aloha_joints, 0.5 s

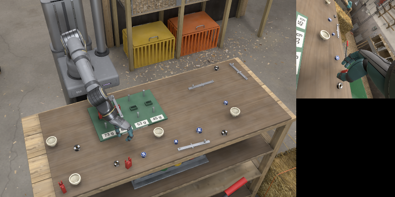R joints 10 41 15 69 18 42 -58, 639 59 112, 7 -8 -99, 71 70 -1, 26, tips 13 20 105, 20 58 105, 6 59 105. Torso joints 532. Base. Camera 1422 -140 1160, -65 26 -72, 38 93 -1
[0.182, 0.713, 0.262, 1.210, 0.315, 0.730, -1.021, 0.32, 0.013, 0.020, 0.105, 0.020, 0.058, 0.105, 0.006, 0.059, 0.105, 0.532, 0.000, 0.000, 0.000]

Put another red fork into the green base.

[-0.027, 1.140, 0.006, 0.519, 0.168, 0.836, -0.557, 0.32, 0.013, 0.020, 0.105, 0.020, 0.058, 0.105, 0.006, 0.059, 0.105, 0.532, 0.000, 0.000, 0.000]
